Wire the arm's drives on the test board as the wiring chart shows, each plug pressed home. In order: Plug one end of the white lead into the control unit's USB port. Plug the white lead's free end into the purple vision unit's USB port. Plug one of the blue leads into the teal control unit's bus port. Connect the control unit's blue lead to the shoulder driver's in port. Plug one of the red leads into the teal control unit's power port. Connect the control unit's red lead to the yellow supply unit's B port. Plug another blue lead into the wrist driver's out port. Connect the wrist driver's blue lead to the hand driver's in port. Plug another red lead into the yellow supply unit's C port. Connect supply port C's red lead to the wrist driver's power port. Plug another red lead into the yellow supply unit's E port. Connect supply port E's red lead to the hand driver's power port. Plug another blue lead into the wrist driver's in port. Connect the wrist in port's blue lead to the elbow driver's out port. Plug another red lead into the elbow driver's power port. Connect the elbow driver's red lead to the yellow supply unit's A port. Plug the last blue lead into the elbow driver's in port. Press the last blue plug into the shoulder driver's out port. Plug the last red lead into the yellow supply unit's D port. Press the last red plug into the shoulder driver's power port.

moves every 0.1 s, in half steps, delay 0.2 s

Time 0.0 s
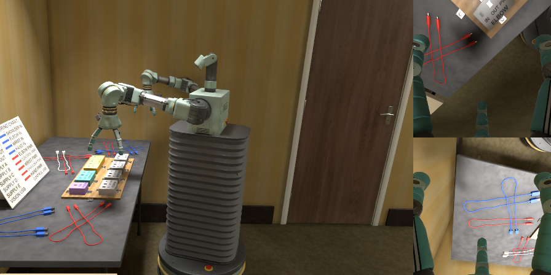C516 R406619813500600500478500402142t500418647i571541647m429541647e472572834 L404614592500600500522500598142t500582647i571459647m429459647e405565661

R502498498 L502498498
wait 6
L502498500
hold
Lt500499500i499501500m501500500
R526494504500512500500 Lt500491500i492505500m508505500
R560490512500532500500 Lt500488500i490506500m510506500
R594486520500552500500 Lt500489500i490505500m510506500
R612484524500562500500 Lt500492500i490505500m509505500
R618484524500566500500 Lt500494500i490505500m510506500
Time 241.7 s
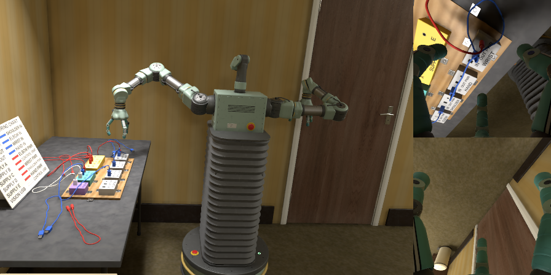C516 R665609774500600500491500600142t500418647i571541647m429541647e697580718 L384634715500600500541501591104t500560646i552470646m448470647e429546760

hold
L500500498
hold
L500500498
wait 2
B501503500
B504512500
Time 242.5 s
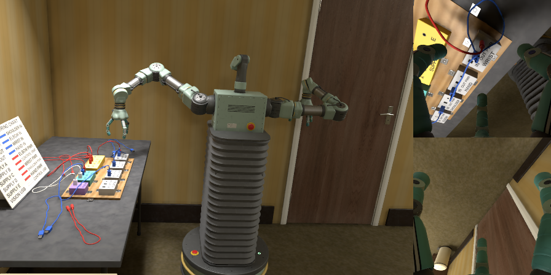C516 R665610774500600500491500600142t500418647i571541647m429541647e697580718 L384634715500600499541501591105t500560646i552470646m447470647e429546760

B509524500
B513537500
B517547500
B520554500
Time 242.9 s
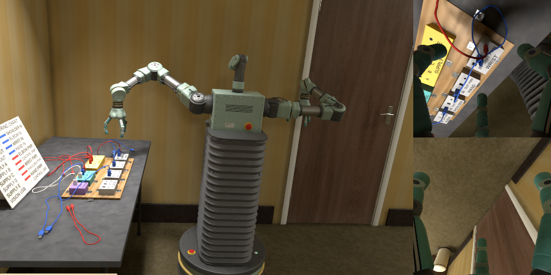C516 R659610775499600500491500600142t500418647i571541647m429541647e691580720 L378633717499600500541501591105t500560646i552470646m447470647e423546762

B521558500
B521558500
B520556500
B518550500
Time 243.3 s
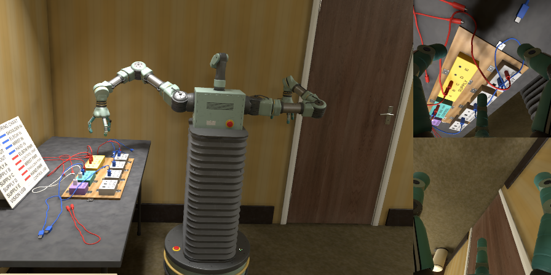C516 R633609782500600500491500600142t500418647i571541647m429541647e668580726 L352635723500600499541501591105t500560646i552470646m447470647e400546768

B515542500
B511532501
B507520500
hold
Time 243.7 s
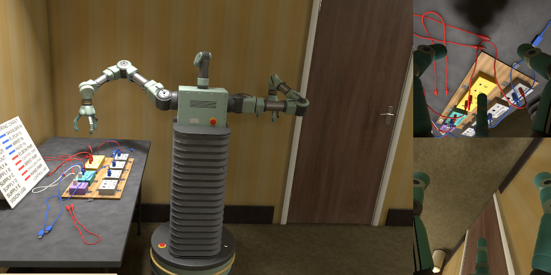C516 R612609788500600500491500600142t500418647i571541647m429541647e646580731 L331635729500600499541501591105t500560646i552470646m448470647e378546773

hold
hold
hold
hold
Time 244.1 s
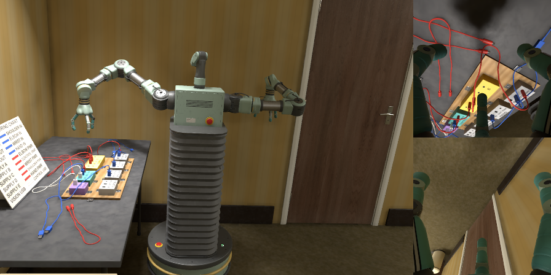C516 R610610788500600500491500600142t500418647i571541647m429541647e641580732 L329634729500600499541501591105t500560646i552470646m448470647e373546775

hold
hold
hold
hold
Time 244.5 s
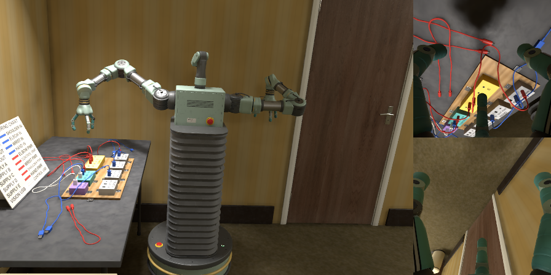C516 R609609788500600500491500600142t500418647i571541647m429541647e641580733 L328634730500600499541501591105t500560646i552470646m448470647e373546775

L496526492512512506500
L490556484524524510500
L486576478532530514500
L484576478534530516500
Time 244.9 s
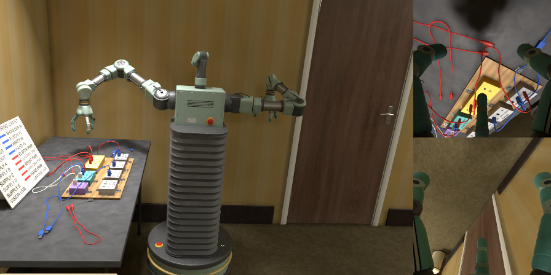C516 R610610788500600500491500600142t500418647i571541647m429541647e641580733 L328637729498600503545498590105t500560646i552470646m448470647e372546774

L486568482530528518500
L490556486524524516500
L496534492514514512500
hold
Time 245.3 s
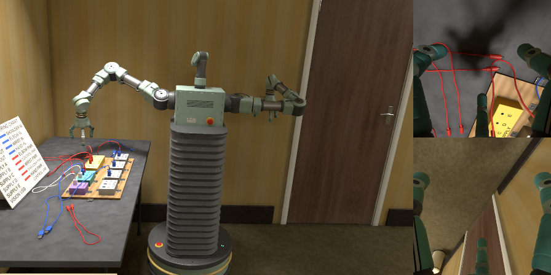C516 R609609788500600500491500600142t500418647i571541647m429541647e641580733 L325651726491597524561486578105t500560646i552470646m448470647e362550759

L500500498
L500496498502500500500
hold
hold
